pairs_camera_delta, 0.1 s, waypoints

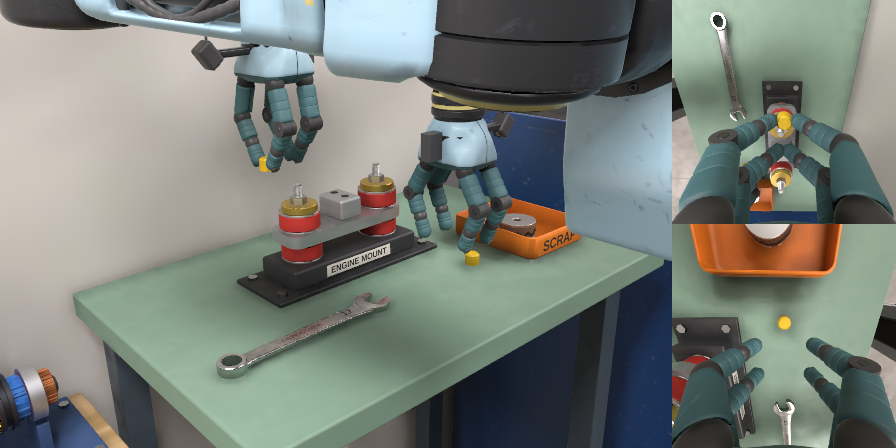R 140 6 814, 3 94 34, 64 24 -73, 45, tips 18 -30 131, 19 31 131, -19 30 131, -19 -31 131. L -62 -79 762, 3 94 34, -64 -25 73, 12, tips 19 14 131, 19 -14 132, -19 -6 130, -19 6 130. Base. Camera 346, -4 -94 -35

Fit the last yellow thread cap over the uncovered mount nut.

R: position x=+10 y=+4 z=+11 rotation rx=+0.3 ry=+0.4 rz=-0.3 grip=+1 thumb thumb_x=+0 thumb_y=-1 thumb_z=+0 index index_x=+0 index_y=+0 index_z=+0 middle middle_x=+0 middle_y=+1 middle_z=-1 ring ring_x=+0 ring_y=+0 ring_z=+0 | L: position x=+31 y=-9 z=+18 rotation rx=+0.4 ry=-0.4 rz=-0.3 grip=-12 thumb thumb_x=+0 thumb_y=-6 thumb_z=-2 index index_x=+0 index_y=+11 index_z=-4 middle middle_x=+0 middle_y=+7 middle_z=-3 ring ring_x=+0 ring_y=-7 ring_z=-3 | base forward=+0 left=+0 turn_left=+0.0
